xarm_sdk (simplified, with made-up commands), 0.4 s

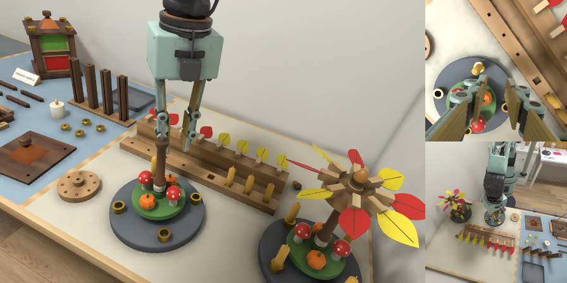R 746 5 146, 0 0 -100, 71 -71 0, 32. Camera 303 -232 512, 77 26 -58, 42 -90 15
arm.set_servo_cartesian([745.8, 4.8, 145.7, -179.9, -0.1, 45.1])
arm.set_gripper_position(154)

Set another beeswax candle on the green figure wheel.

arm.set_servo_cartesian([795.7, -84.9, 129.4, -180.0, 0.1, 45.0])
